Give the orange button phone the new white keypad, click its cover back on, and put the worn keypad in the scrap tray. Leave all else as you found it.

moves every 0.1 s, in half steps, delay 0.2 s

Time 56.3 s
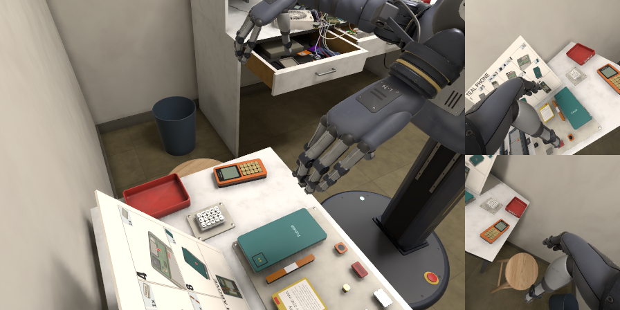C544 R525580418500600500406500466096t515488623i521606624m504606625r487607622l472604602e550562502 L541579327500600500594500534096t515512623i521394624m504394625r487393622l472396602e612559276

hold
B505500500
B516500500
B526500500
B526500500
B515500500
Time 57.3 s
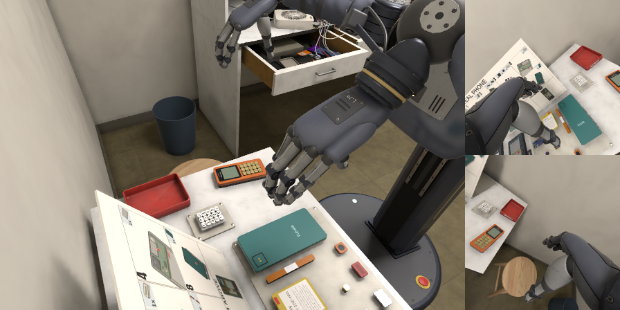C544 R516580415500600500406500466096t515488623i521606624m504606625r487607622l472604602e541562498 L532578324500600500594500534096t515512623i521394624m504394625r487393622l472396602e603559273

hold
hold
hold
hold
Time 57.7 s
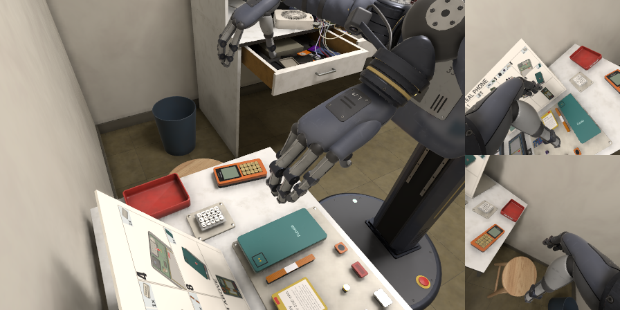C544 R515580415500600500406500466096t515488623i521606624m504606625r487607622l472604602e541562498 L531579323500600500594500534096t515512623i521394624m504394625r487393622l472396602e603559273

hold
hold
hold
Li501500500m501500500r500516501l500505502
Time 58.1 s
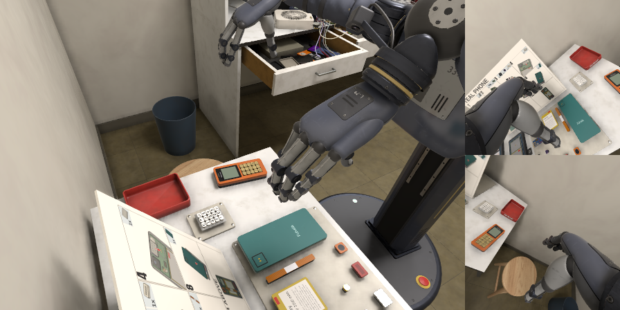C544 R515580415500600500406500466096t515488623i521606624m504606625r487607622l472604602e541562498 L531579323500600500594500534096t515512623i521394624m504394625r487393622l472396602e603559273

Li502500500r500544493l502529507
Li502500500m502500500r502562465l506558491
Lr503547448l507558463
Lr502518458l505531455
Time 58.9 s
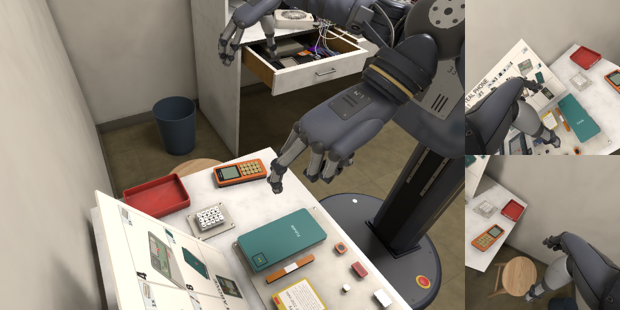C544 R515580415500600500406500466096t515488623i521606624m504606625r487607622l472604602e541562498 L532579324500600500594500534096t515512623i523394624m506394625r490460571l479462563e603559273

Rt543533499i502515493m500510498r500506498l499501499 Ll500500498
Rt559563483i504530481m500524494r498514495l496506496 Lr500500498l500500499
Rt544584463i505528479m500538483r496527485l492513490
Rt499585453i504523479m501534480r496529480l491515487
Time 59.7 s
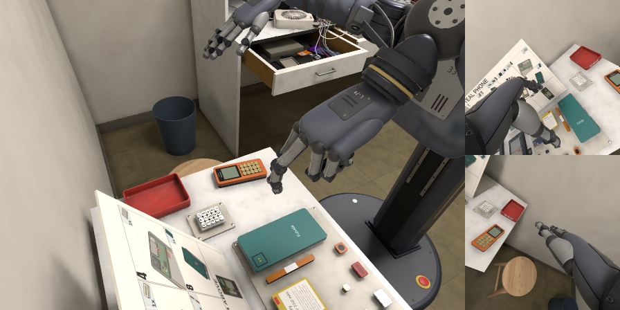C544 R515580415500600500406500466030t562600576i526640601m505650606r483642600l462618591e541562498 L532579324500600500594500534096t515512623i523394624m506394625r490460567l479461560e603559273

Rt490478512i490436526m500418513r503436519l503470514
Rt479464510i493426518m501401473r506404490l512432502
Rt469457498i498443504m502432451r506420455l515426472
Rt475467493i501472497r503463450l510455457
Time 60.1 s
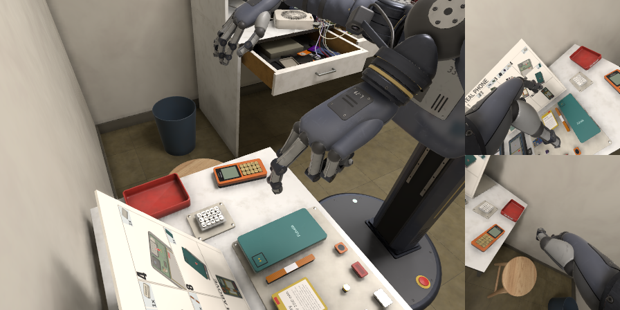C544 R515580415500600500406500466000t549579589i516581629m504568616r487577617l468583605e541562498 L532579324500600500594500534096t515512623i523394624m506394625r490460567l479461560e603559273

Rt485481494i501491498l506488468
Rt492492497m500499496r501500492
Rt496496498i500496499r500500497l501501496 Lt500498501i501504501m500502500
R501508493500500504500 L497506508500512500500t500489501i501514501m500511500
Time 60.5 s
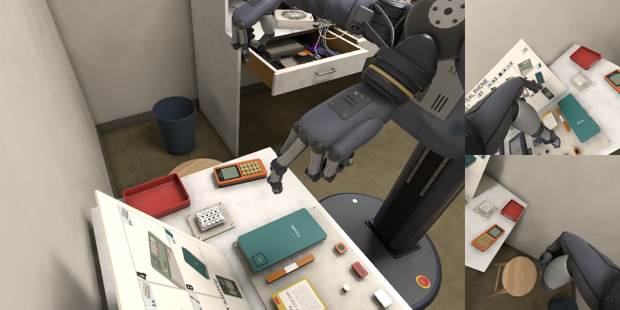C544 R515580415500600500406500466000t524547582i517553626m506544575r490540568l477538561e541562498 L532579324500600500594500534096t515512623i523394624m506394625r490460567l479461560e603559273

R502516484498502510500i501495499r500500499 L492514517500528500500t500489501i500513501m500512500
R503528472497502512500l500500499 L485522526500534500500t500494500i500504500m500511500
R503538466495502513500 L482530534500536500500t500495500i500502500m500505500
R504540463495502513500 L480532539500536500500t500491501i500504500m500503500r500500499
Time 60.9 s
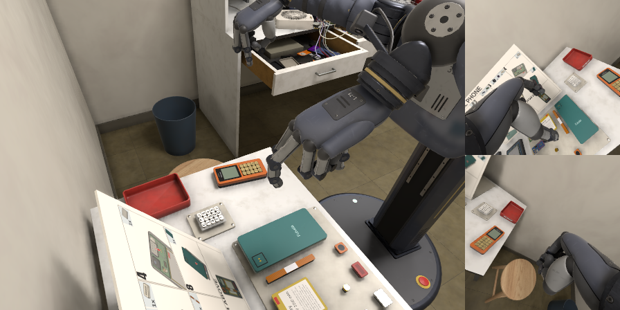C544 R516583412494600499406494467000t521544580i517548625m506544575r490540566l478539560e540564497 L530581327500600500598500518080t515502624i524407626m506406625r490460567l479461560e602562273

R503540462497502512500 L478532540500536500500t500497500i500501500
R503540462497500512500 L480532539501536502500i500500499
R503542462497500512500 L480532539503536501500i500499500
R503540462495502513500 L480532539502534499500
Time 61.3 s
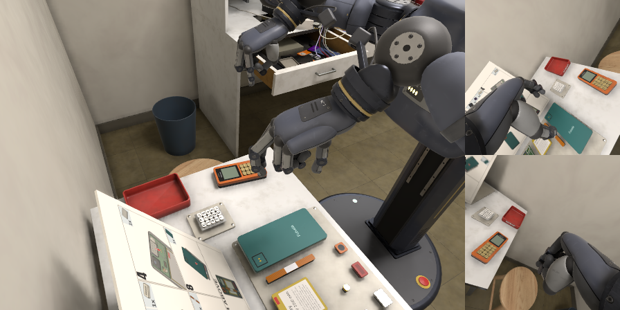C544 R516592403485599496406484468000t521544580i518547624m506544575r490540566l478539559e536567492 L525589336500600500599500490073t515497624i524409625m506409625r490460566l479461560e599567274

R503540462495502513500 L480532539500534500500
R504542463497502512500 L480532539500536500500
R504542463497502512500e482520462 L480534539500536500500e478514514
R505540461495502513500e483520460 L480532539501536502500e477514518
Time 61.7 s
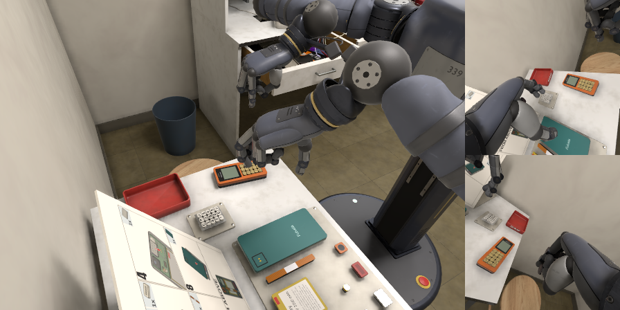C544 R516601395475597493408474470000t521544580i518547624m506544575r490540566l478539559e532573484 L521596344501600500593499463074t515498624i524409626m506409625r490460566l479461560e594572278

R505540461495502513500 L480530539501534502500
R503540462497500512500 L480532539500534500500
R502542464497500512500 L480532539500536500500
R502542464495502513500 L480534539500536500500
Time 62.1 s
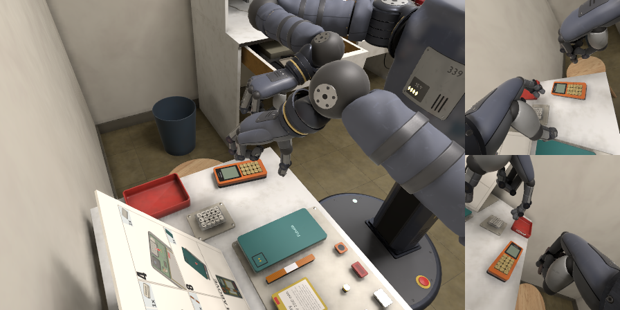C544 R517610386466593490411464472000t521544580i518547624m506544575r490540566l478539559e528578474 L516603353500600500580500440074t515498624i524409626m506409625r490460566l479461560e588576283

R504542463495502513500 L479532537501536502500
R504540463497502512500e492524456 L481534537501536502500
R502538469497502512500 L483536536500536500500
R500530476495502513500 L483538536500534500500
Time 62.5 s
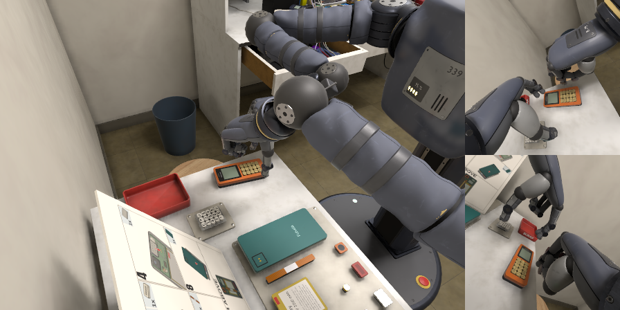C544 R517619378457589488414455475000t521544580i518547624m506544575r490540566l478539559e526585464 L511610361500600500560500420074t515498624i524409626m506409625r490460566l479461560e582581290

R502522484497502512500 L485538535500534500500
R501520493497500508500 L488538529500536500500
R501524497 L492536521501534502500
R500522500500500500500 L495526513501522502500
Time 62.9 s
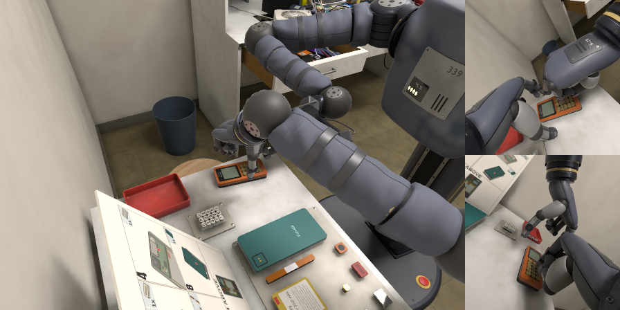C544 R517625374449585486418447477000t521544580i518547624m506544575r490540566l478539559e526590459 L508619369501600500537500407074t515498624i524409626m506409625r490460566l479461560e576586299

R500518500 L498516505500508500500
R500512500 L501508502
Ri499501500
hold
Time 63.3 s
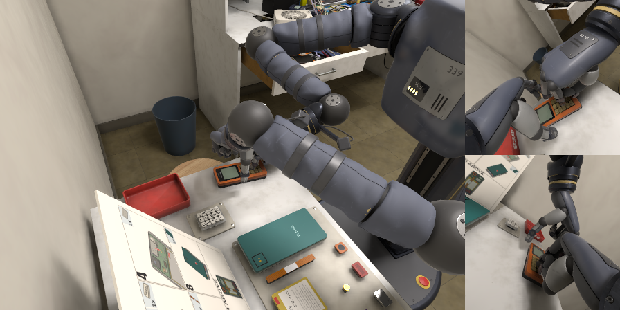C544 R517628374449585485419447477000t521544580i518548625m506544575r490540566l478539559e527592459 L508623371500600500527500404074t515498624i524409626m506409625r490460566l479461560e574588302

R498510501
Ri499502501
hold
Ri500501500 L497504499t500494500i500504500m500505500
L492518501
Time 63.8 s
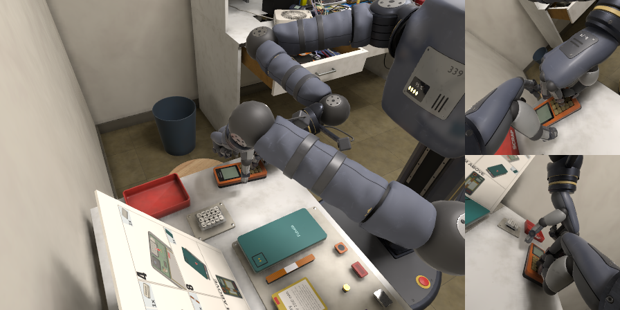C544 R517628374449585485419447477000t521544580i517549625m506544575r490540566l478539559e527592459 L508623371500600500527500404074t515498624i524409626m506409625r490460566l479461560e574588302

Ri500501500 L491528504t500494500i500504500m500505500
Ri499503501 L494528502t500495500i500504500m500505500
L498522501t499495500i500504500m500505500
Ri500497499 L500514500t499495500i500504500m500505500
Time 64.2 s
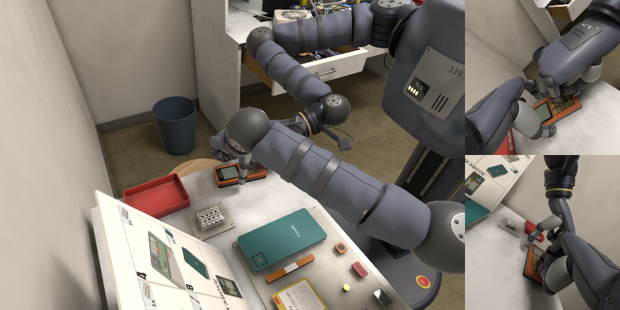C544 R517628374449585485419447477000t521544580i517551625m506544575r490540566l478539559e527592459 L506628371500600500527500404062t516491624i524414626m506415625r490460566l479461560e574591303

Ri501493498 L498508501t500496500i500504500m500505500
Lt500496500i500505500m500505500
Ri501493498 Lt500501500i500505500m501500500
L499502498i500505500m500499500
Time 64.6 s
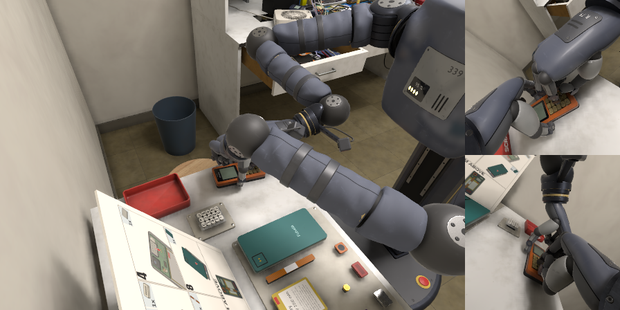C544 R517628374449585485419447477000t521544580i517551626m506544575r490540566l478539559e527592459 L506630371500600500527500404052t515487624i524419626m506420625r490460566l479461560e574592303

Ri501494498 Lt500495500i500503500m500503500
Ri501494498 Lt502472495i499513498m499515497r500500498l500499498
Ri501493498 Lt504453484i498524494m499524492r500500497l501500497
Lt506446477i497529492m499528489r500500497l501499497
Lr500500497l501499497
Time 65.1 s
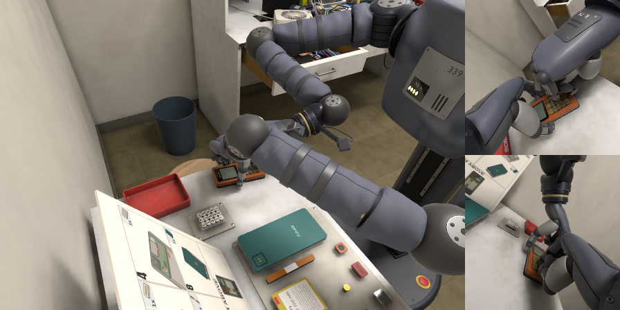C544 R517628374449584485419447477000t521544580i517550625m506544575r490540566l478539559e527592459 L506630371500600500527500404049t515485624i524422626m506421626r490460565l478461558e574592303

R501512502 Lt506446476i497531491m499530489r500500497
R501518502 Lt506446475r500500497l500500498
R503526501 Lr500500497l500500498
R501532502 L497496499
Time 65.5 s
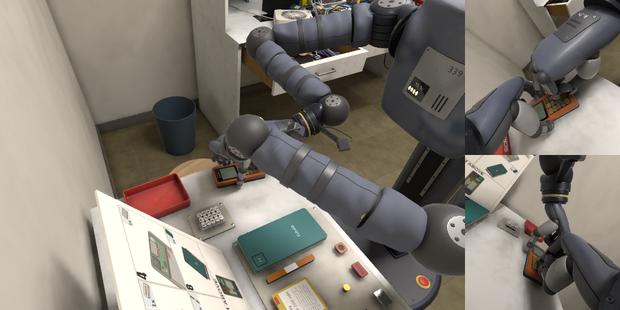C544 R517628374448584485419446477000t521544580i517549625m506544575r490540566l478539559e527592459 L506630371500600500527500404047t515484624i523422625m505422625r490460561l479460555e574592303

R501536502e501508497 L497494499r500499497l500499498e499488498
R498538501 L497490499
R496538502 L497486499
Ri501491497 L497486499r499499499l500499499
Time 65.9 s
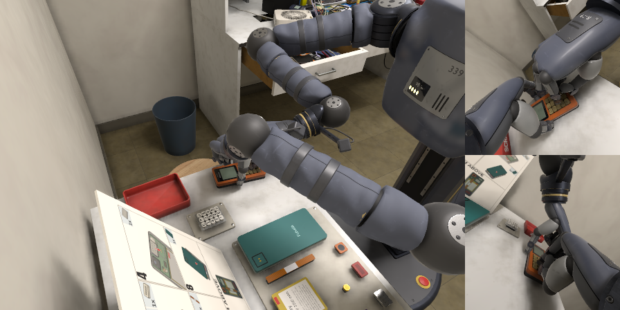C544 R517628374447583484420445478000t521544580i517551625m506544575r490540566l478539559e527592459 L507630371500600500527500404047t514484624i523422625m505422626r490459558l479459552e574591303

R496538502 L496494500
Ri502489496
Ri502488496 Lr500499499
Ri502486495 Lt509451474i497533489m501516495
